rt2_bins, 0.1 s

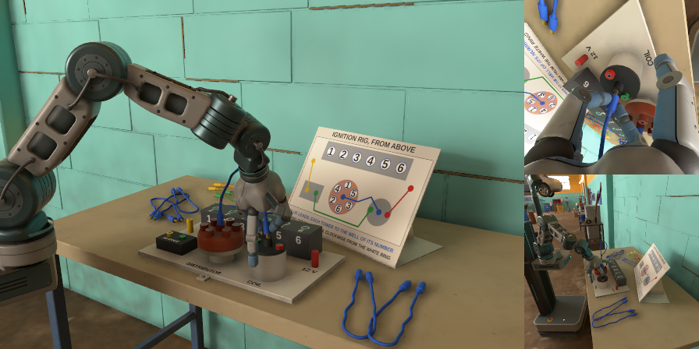R 548 -305 117, 40 27 -88, -51 86 3, 9, tips 0 -14 156, 98 0 156, 0 15 157, -98 0 156. Base. Camera -135 -1112 529, 62 74 -27, 76 -65 -2

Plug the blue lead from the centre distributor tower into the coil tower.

0 130 129 129 128 128 128 255 128 128 128 128 128 128 128 128 128 128 128 128 128 128 128
